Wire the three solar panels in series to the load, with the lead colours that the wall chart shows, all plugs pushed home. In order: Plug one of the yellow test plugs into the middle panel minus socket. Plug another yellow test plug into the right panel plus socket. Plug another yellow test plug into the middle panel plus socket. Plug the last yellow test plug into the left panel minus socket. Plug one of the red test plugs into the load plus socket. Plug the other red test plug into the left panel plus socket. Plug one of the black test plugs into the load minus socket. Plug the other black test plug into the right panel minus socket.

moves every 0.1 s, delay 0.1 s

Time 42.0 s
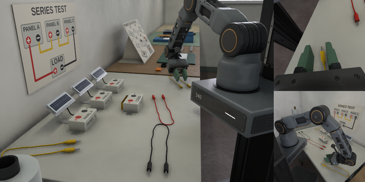C521 R555592535516552416402500481030e565503525

hold
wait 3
R499499500
hold
hold
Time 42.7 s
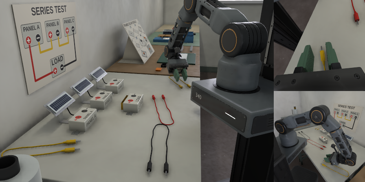C521 R554592535516552416402500481030e565503525

hold
R500501500500499500500
R499503502500498500500
R498504503500498500500
R498505502500498500500
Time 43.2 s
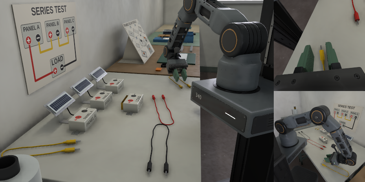C521 R554593536518552417402500479030e564504525

R500506500
R500506500
R500506500
R500506500
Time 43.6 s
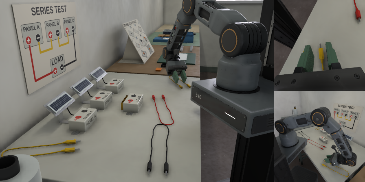C521 R554596536519552417402500478030e564506526

R500506500
R500506500
R500506500
R500506500
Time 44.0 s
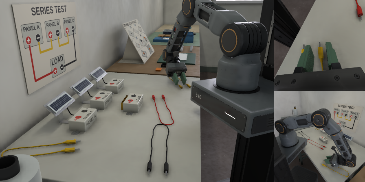C521 R554598536519552417402500478030e564508526

R500506500
R500506500
R500506500
R500506500
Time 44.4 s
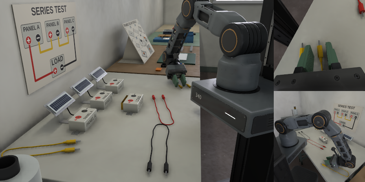C521 R554601536519552417402500478030e563510527

R500500500
hold
hold
hold
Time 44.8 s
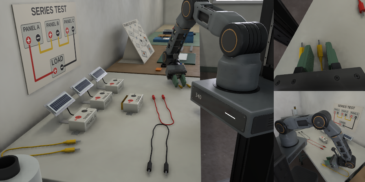C521 R554601536519552417402500478030e563510527

hold
hold
R500500499
R500500498500500500470
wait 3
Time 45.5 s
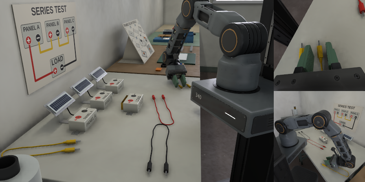C521 R554601536519552417402500478025e563510527

hold
hold
hold
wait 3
R491490495503496498500
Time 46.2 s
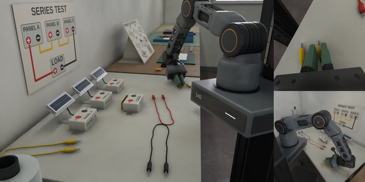C521 R554601536519552417402500478012e563510527

R479480489507492494500
R465475482515486487500
R456478478523484482500
R451481477530484482500
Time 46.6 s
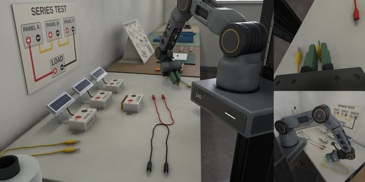C521 R544593530537561430408517466012e551497515

R452484479534485486500
R452486480536488491500
R450487480538490496500
R448488480539493503500
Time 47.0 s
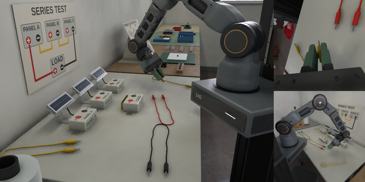C521 R523586521559577474420550466012e538486494

R446489479539494509500
R443490477537496515500
R438490475534498521500
R436491474528500526500
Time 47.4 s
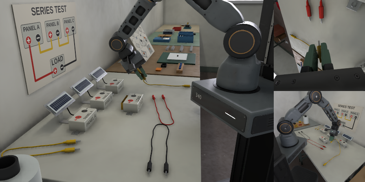C521 R500582511546586524414550488012e533480476

R435492473523500529500
R435495472517500529500
R438498472511500527500
R450505477506499519500
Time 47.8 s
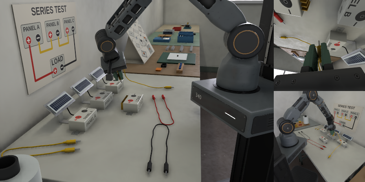C521 R474579499511586549401514498012e530481464

R467511485502499510500
R483509493501499504500
R495504499
hold
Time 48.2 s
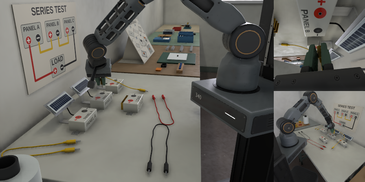C521 R461582493498585552400500497012e526485461

hold
hold
hold
R501500501
hold
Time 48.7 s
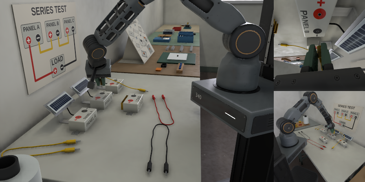C521 R462582493498585552400500497012e526485462

hold
hold
R500508496
R500514493
R500512494
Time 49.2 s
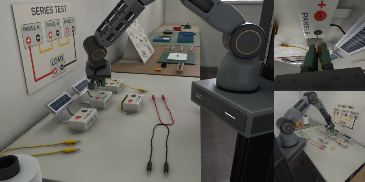C521 R462585492499585552400500497012e525487461

hold
hold
R500500500
hold
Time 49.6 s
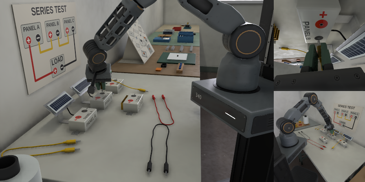C521 R462586491499585552400500497012e525487461

hold
R500501500
R500502500
R500504500
R500505500
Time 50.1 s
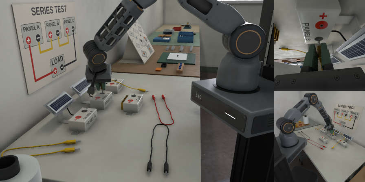C521 R462587491499585552400500497012e524488461

R500506500
R500506500
R500507501
R500506501
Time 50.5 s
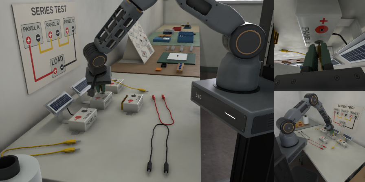C521 R462589491498585552400500497012e524489461

R500507501
R500507501
R500508501
R500510501
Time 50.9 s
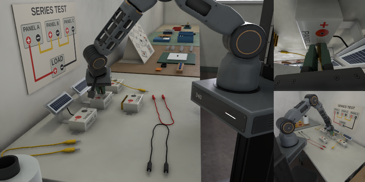C521 R462590491498585553400500497012e523490461

R501511501
R501511501
R501513501
R499501500500500500500
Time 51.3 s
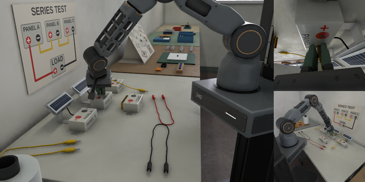C521 R462591491498584554400499497012e522491461

R500500501499500499500
R500499501498500500500
hold
hold
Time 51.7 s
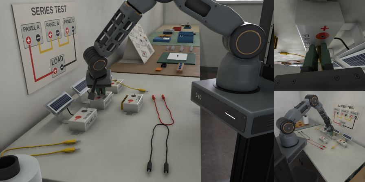C521 R462592491498585553400500497012e523490461

hold
R500500501500500499511
hold
R500500501499500500500
hold
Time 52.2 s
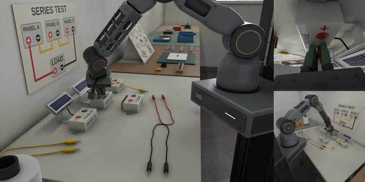C521 R462592491498585552400500497017e523491461

hold
hold
R500498498500500500507
R501487493500501502500
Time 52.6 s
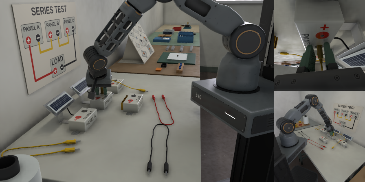C521 R462591491498585552400500497030e523490461

R502473488499504505500
R509458490496514510500
R518454499493525513500
R528463513492532513500
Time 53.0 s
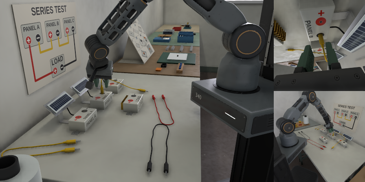C521 R465577488497588548402488516030e531479460

R534478525492536510500
R535493530492538507500
R533501531492538505500
R532506529492538504500
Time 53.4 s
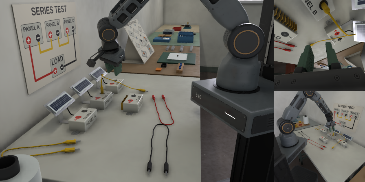C521 R479572499508593536426482565030e539473468

R530509528493538504500
R530513528494539503500
R528517528494538501500
R528521527493538500500
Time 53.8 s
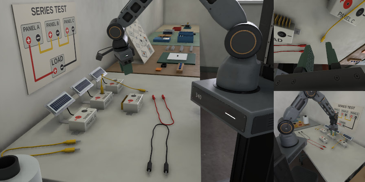C521 R491577511520596518473488595030e540474477

R527524526493538500500
R526531525494537499500
R523537523494534497500
R516537515495524496500
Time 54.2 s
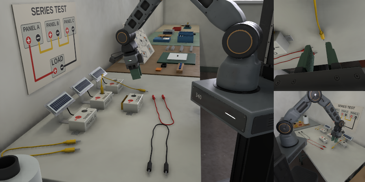C521 R502589522525597496525498597030e539482490

R510531508496514497500
R504518503498505498500
hold
hold
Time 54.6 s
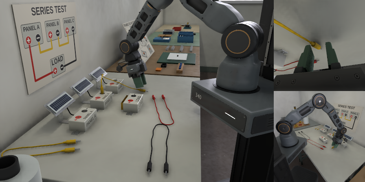C521 R504598524528595489537500593030e537489496

hold
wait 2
R499500499
hold
hold
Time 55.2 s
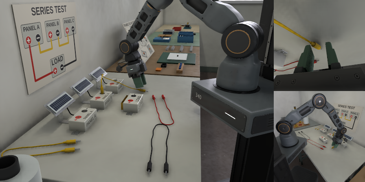C521 R504598524527596489537500593030e537489495

hold
R500500497501494504500
R500500495502488508500
R500502494502485510500
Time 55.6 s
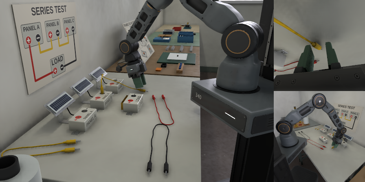C521 R504598523525597491532501595030e538486494

R500504495502485511500
R499508497502485511500
R499509499502486510500
R499510500502491506500
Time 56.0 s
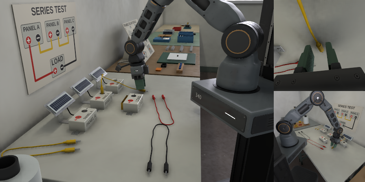C521 R504600522511599498510501599030e540483493

R499508500
R500506499
R500502500
hold
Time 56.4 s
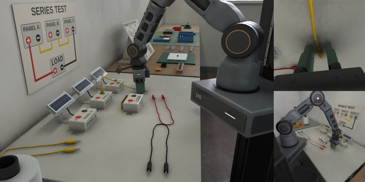C521 R504603522507600500505500600030e539484493

R500500500500500500470
hold
R500500500
hold
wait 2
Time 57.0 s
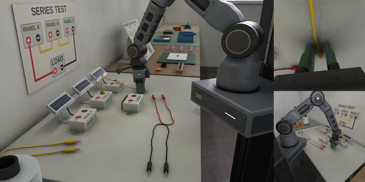C521 R504603522507600500505500600017e539484493

hold
hold
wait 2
R497489500496499504500
R493479500491498508500
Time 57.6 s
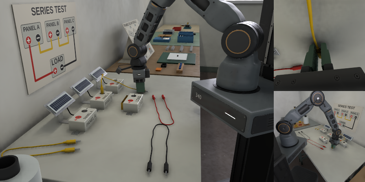C521 R504603522507600500505500600011e540484493

R488472500484496515500
R483473500479495521500
R478474502478494528500
R477475503481494534500
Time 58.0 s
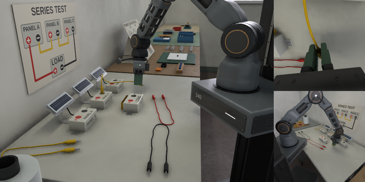C521 R498592522485596476496524597011e547480497

R477478503486495537500
R476479504491497540500
R475481506497500540500
R475483507502503540500
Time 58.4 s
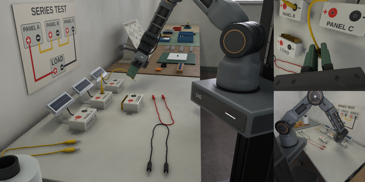C521 R488583523443571458474533591011e551483504

R473486507507505538500
R473491508510506534500
R477500506510506525500
R483508503508505516500
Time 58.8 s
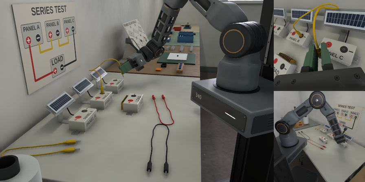C521 R477578526413537468468508595011e548489508

R491508500505503507500
hold
R500500500500500500500
hold
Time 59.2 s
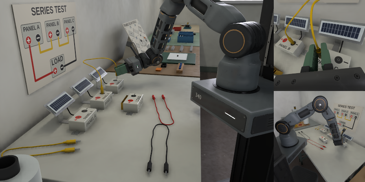C521 R474580526409530473472500596011e546492508

hold
hold
hold
hold
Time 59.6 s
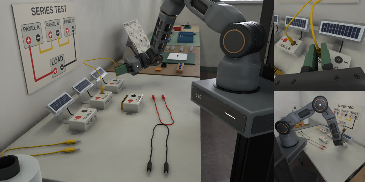C521 R474580526409530473471500596011e546492508

R499500499
R492502498
R485505496
R485509496
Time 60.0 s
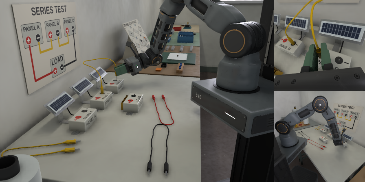C521 R472580526409530473471500596011e545493508

R489510497
R495506499
hold
hold
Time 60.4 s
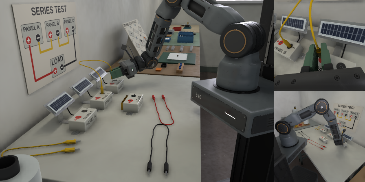C521 R468584525409530473471500596011e542496508

R500500500
R500501500
R500503500
R500504500
